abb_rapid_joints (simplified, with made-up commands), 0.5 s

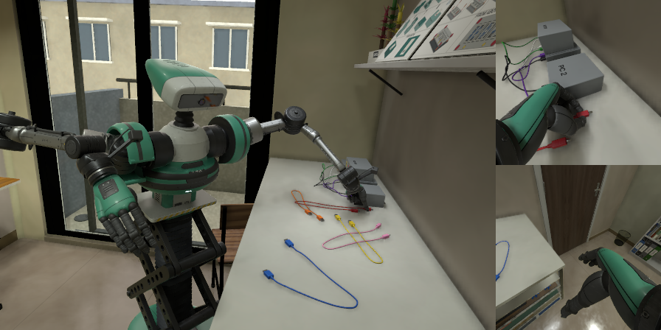R joints 63 117 -43 131 103 -47 53, 416 -336 215, 15 44 -88, 94 -34 -1, 96, tips 15 -12 123, 21 106 124, 4 106 125, -13 107 122, -28 104 102. L joints -30 111 5 91 -120 71 -17, 448 651 15, 41 28 -87, 58 -81 1, 1, tips 15 -35 124, 16 -58 126, 6 -44 68, -10 -41 60, -21 -40 55. Torso joints 236. Base. Camera 1019 -631 568, -68 67 -29, 69 72 5
T_ROB_R: MoveAbsJ [62.8,116.7,-43.3,131.2,102.8,-47.0,53.4], v10, fine, tool0;
T_ROB_R: g_MoveTo 96.0;
T_ROB_R: Set_thumb [15.0,-12.0,123.1];
T_ROB_R: Set_index [21.1,105.7,124.2];
T_ROB_R: Set_middle [4.0,106.3,125.3];
T_ROB_R: Set_ring [-12.5,106.7,121.6];
T_ROB_R: Set_little [-28.1,104.4,102.2];
T_ROB_L: MoveAbsJ [-30.2,111.2,5.0,91.1,-119.9,70.6,-17.4], v10, fine, tool0;
T_ROB_L: g_MoveTo 0.7;
T_ROB_L: Set_thumb [15.1,-35.4,123.9];
T_ROB_L: Set_index [16.2,-58.3,125.5];
T_ROB_L: Set_middle [6.4,-43.8,68.0];
T_ROB_L: Set_ring [-9.7,-40.8,60.4];
T_ROB_L: Set_little [-21.0,-40.3,54.6];
Set_torso [235.9];
Set_base [0.0,0.0,0.0];

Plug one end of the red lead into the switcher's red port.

T_ROB_R: MoveAbsJ [62.9,116.8,-43.4,131.3,102.9,-47.0,53.4], v10, fine, tool0;
T_ROB_L: MoveAbsJ [-26.9,110.5,3.4,92.3,-120.2,71.8,-18.2], v30, fine, tool0;
T_ROB_L: g_MoveTo 0.0;
T_ROB_L: Set_thumb [15.2,-39.4,122.7];
T_ROB_L: Set_index [16.8,-53.8,124.3];
T_ROB_L: Set_middle [6.4,-43.7,67.3];
T_ROB_L: Set_ring [-9.8,-41.2,59.9];
T_ROB_L: Set_little [-20.8,-40.4,54.1];
